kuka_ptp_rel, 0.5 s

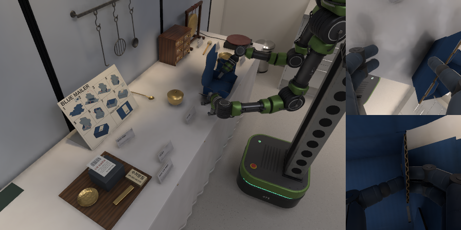R joints -7 0 94 33 -67 83, 569 -124 31, 46 -11 -88, -5 -99 9, 0, tips 0 -5 126, 12 10 131, -12 8 131. L joints 31 -1 90 78 -86 90, 514 256 69, 35 -50 -79, 45 -65 61, 73, tips 0 46 145, 12 -44 147, -12 -44 147. Torso joints 618. Base. Camera 263 1371 1006, 30 -68 -67, -91 -41 1

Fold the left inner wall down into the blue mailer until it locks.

R: PTP_REL {A1 0.05, A2 0.51, A3 -0.15, A4 -0.21, A5 -1.10, A6 0.70}
L: PTP_REL {A1 -0.47, A2 -5.95, A3 7.43, A4 -0.03, A5 1.10, A6 3.26}
L: GRIP(73.0)
